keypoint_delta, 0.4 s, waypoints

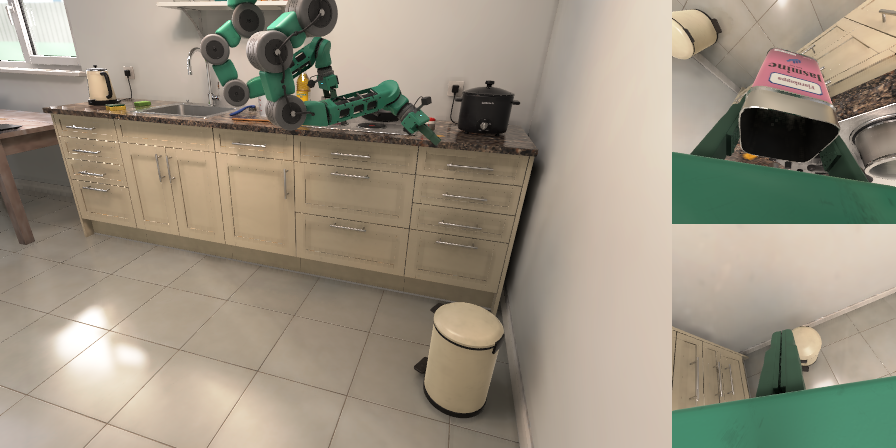R 354 276 1264, 71 59 -38, -48 0 -88, 0. L -7 228 1704, 24 97 10, -37 0 93, 73. Base. Camera 1271, 1 41 91, 100 -2 0

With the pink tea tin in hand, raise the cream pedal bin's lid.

R500602501 L500601500504500488496500510 B500500500
